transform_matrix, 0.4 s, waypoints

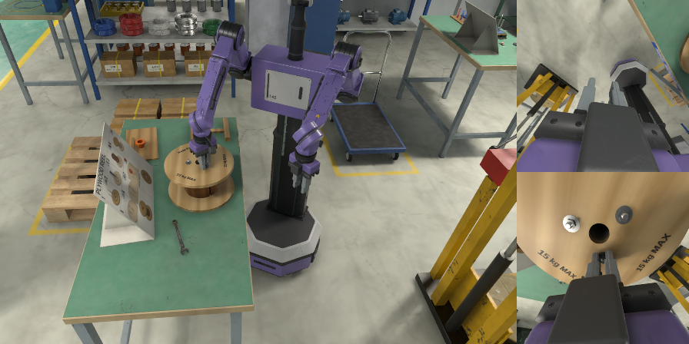R 520 -192 1025, 0 0 -100, -89 46 0, 12. L 573 213 1114, 0 0 -100, -44 -90 0, 28. Base. Camera 1500 407 1981, -71 -27 -66, -38 92 3
right matrix: -0.458 -0.889 0.001 0.520 -0.889 0.458 0.001 -0.192 -0.001 -0.001 -1.000 1.025; gripper: 0.012
left matrix: 0.899 -0.438 0.001 0.573 -0.438 -0.899 0.003 0.213 0.000 -0.004 -1.000 1.114; gripper: 0.028
base: 0.000 0.000 0.000

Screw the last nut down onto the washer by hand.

right matrix: -0.457 -0.889 0.004 0.520 -0.889 0.457 0.000 -0.192 -0.002 -0.003 -1.000 1.027; gripper: 0.027
left matrix: 0.899 -0.438 0.002 0.572 -0.438 -0.899 0.003 0.213 0.000 -0.004 -1.000 1.114
